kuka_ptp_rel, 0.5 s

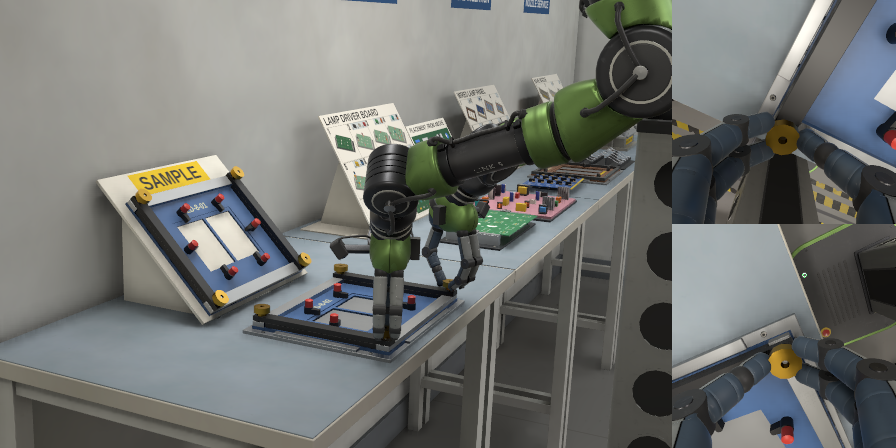R joints -49 -28 99 -42 -61 -95, 255 -118 40, -1 1 -100, -95 32 1, 16, tips 0 -18 145, 12 15 146, -12 15 146. L joints 0 -31 100 43 -60 93, 252 158 39, 0 1 -100, 38 -92 -1, 15, tips 0 17 145, 12 -16 147, -12 -14 146. Torso joints 825. Base. Camera -228 1308 468, 43 -88 -22, -89 -45 3

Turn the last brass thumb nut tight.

R: PTP_REL {A1 7.28, A2 8.06, A3 -4.93, A4 15.39, A5 -30.67, A6 38.68}
R: GRIP(0.6)
R: SET_thumb({thumb_x 0.0, thumb_y 4.5, thumb_z -2.1})
R: SET_index({index_x 0.0, index_y -5.1, index_z -1.8})
R: SET_middle({middle_x 0.0, middle_y -4.5, middle_z -1.4})
L: PTP_REL {A1 -7.85, A2 7.95, A3 -4.52, A4 -15.60, A5 -30.30, A6 -37.97}
L: GRIP(0.3)
